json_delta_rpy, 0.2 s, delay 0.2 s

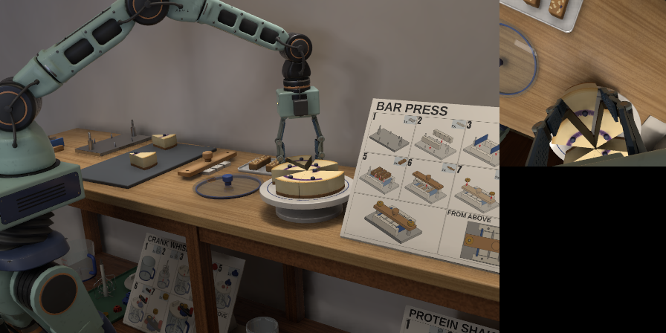R 509 -415 88, -1 0 -100, 67 -74 -1, 73. Base. Camera -711 -1234 538, 75 60 -29, 61 -79 -8

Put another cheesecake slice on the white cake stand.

{"arm": {"position": {"x": 14.6, "y": 12.8, "z": 0.1}}}
